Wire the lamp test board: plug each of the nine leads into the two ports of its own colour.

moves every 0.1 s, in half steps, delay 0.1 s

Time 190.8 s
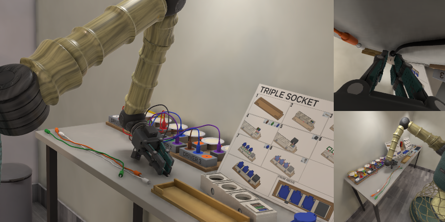C514 R502643642547540422586500551018e498517628

hold
R500504500500500500482
hold
hold
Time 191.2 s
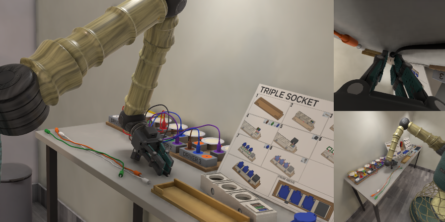C514 R502643642547540421586500551017e499518628

hold
hold
R502502500502500500500
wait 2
R500496500
R500488500502500500500
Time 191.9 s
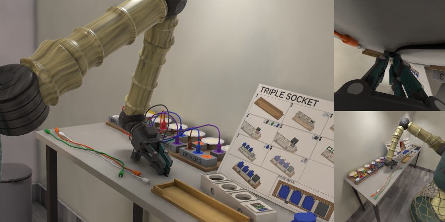C514 R502643642547540421586500551011e499518628

R500472500508506498500
R496458504514510497500
R489446517522516495500e509454456
R480442533526520494500e507452454
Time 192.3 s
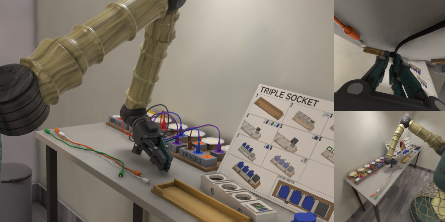C514 R502638642545544422588496548011e499512624

R473442545530522494500e498454462
R467444552530522494500e490456469
R463448558530522494500e487462477
R462456560530522494500e487468481
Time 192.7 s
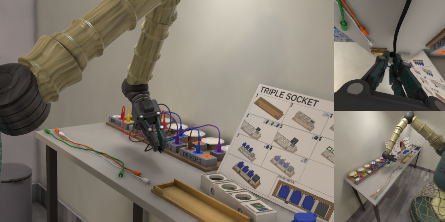C514 R497626651535559428593483532011e499502615

R462462564532522494500e485472487
R462466566533522492500e482474491
R460470566531522492500e482478495
R462472566530522494500
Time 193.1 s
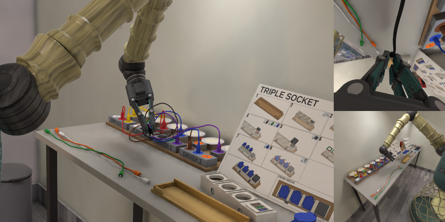C514 R488617665527574438596473511011e496496612

R462474568532522494500
R462476568532522494500
R460480568532522494500e478482503
R460482570532522494500e478484505
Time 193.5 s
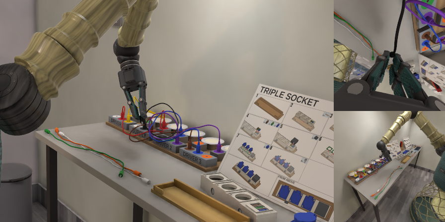C514 R480611679522585452594469488011e490491613

R466482572533522492500e476484507
R472484572533522492500
R484486573532522494500
R502490572532520494500
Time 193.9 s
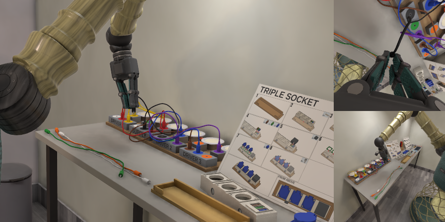C514 R472607695520593470588469465011e484488615

R533498556532520494500e498494492
R560506536533522492500e517496477
R577514516533522492500
R580524505533522492500
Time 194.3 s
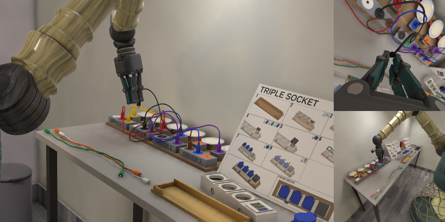C514 R478607707521597489579476444011e484486613

R566544500533522492500
R548562499533520492500e496496498
R532572498533520490500e475494519
R520574497531520492500e450490535
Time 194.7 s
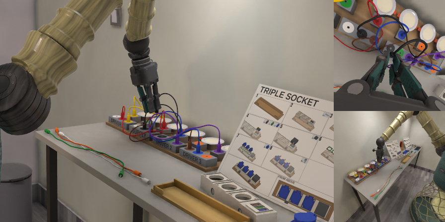C514 R492615709526596508568488428011e485485610

R510564497524516493500e439492543
R506550496518512495500
R506534496
R506520498
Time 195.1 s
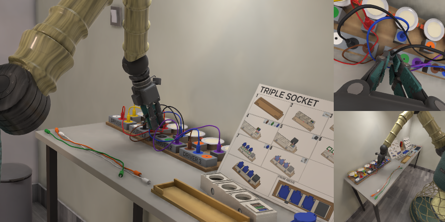C514 R495629709532592522558499418011e474484618

R504510498500502500500
hold
hold
hold
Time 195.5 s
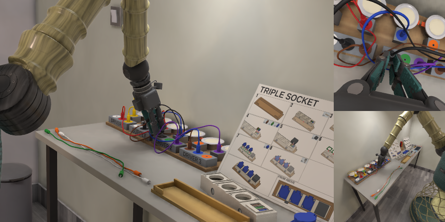C514 R496632708533592523556500417011e472484621

R500502500
R498506500
R498512500
R498516500
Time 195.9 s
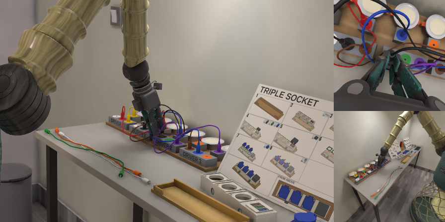C514 R495632708533592523556500417011e472485621

R500518502
R500518500500498500500
R498522500
R500524500e507514510
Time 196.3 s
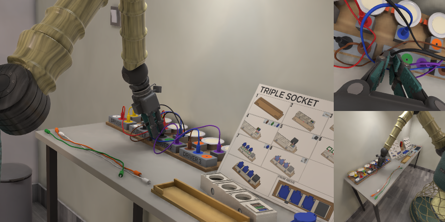C514 R495635708534591523557500418011e470486624

R498520500e512512507
hold
hold
hold
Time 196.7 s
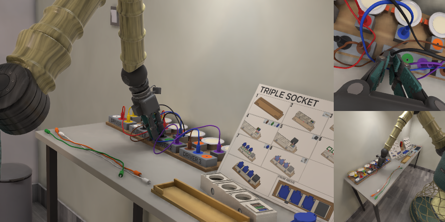C514 R495636708535591524557500418011e468486625

R498508500
R498498500
R498496500
hold
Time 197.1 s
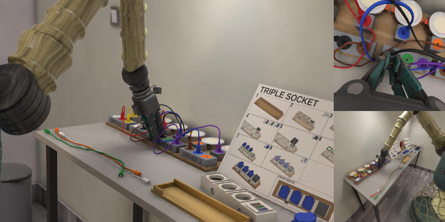C514 R495636708533592523557500418011e470486624

hold
R496496502500500500516
hold
hold
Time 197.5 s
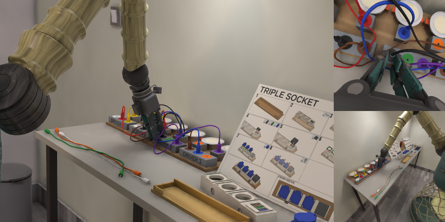C514 R495635709533592523557500418025e471486623

R500500498
R500498498
R498490498
R494476496
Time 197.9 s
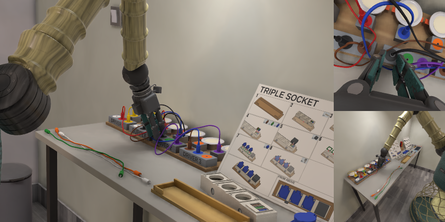C514 R495635708533592523557500418028e471486623

R490460493e504478472
R486442491496500500500e517476457
R483428489488498501500e533478446
R485412489480496503500e544484440
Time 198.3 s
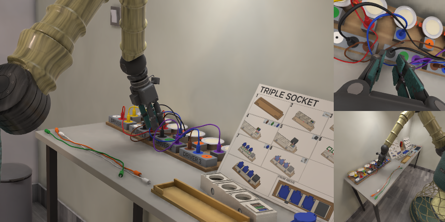C514 R493625707533592521557498418028e472482617

R485400489472494506500e545490447
R485394489465492508500e538496458
R485394487463492508500e524498471
R482408469461492510500e513496477
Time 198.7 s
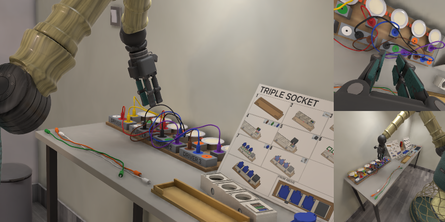C514 R490603704528596503562484423028e481479606

R475434440461492510500e509490475
R471462418463490510500e510488473
R469482408465490512500e511492475
R469498404465490512500e513498479
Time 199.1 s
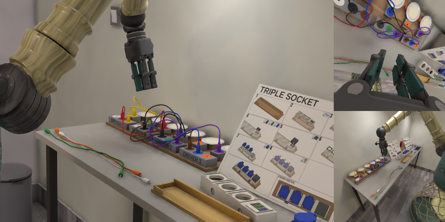C514 R485591691522595479568470434028e484477599

R471506404463490514500e517504483
R471510406465490516500e519508487
R471514408465490516500e521510489
R471520406465490516500e522514493
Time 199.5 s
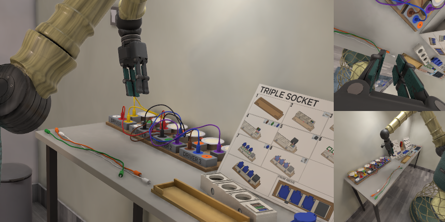C514 R478592670515589458577462448028e487476594

R471526408467490518500e526518498
R473532412469490520500e530522502
R477538415469490520500e532528508
R478550423469490520500e533538518
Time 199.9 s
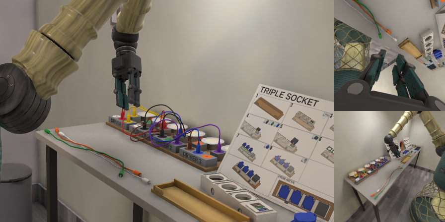C514 R473598651508579439585463464028e493479593

R482566431471490522500e536552532
R487580449471490524500e537564548
R494590468472490526500e534580566
R499594486474490527500e532590572
